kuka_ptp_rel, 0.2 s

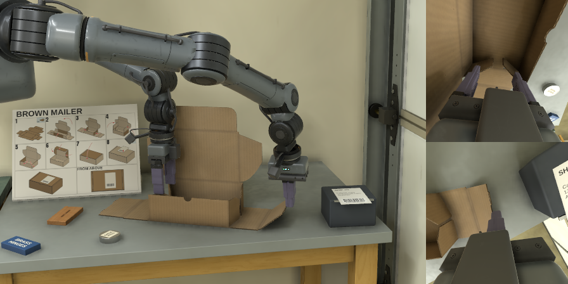R joints 78 41 -110 53 -50 10 79, 621 -408 881, 19 9 -98, 49 -87 1, 0. L joints 80 -12 -111 63 -69 -1 106, 451 -105 901, 1 0 -100, -87 -49 -1, 74. Torso joints 513. Base. Camera -609 -1456 1471, 66 71 -26, 73 -68 -3

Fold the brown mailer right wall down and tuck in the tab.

R: PTP_REL {A1 -1.12, A2 -1.87, A3 -0.62, A4 -5.04, A5 0.75, A6 2.44, A7 -1.87}
L: PTP_REL {A1 -0.02, A2 -0.17, A3 -0.01, A4 -0.26, A5 0.04, A6 0.07, A7 -0.08}
L: GRIP(74.0)
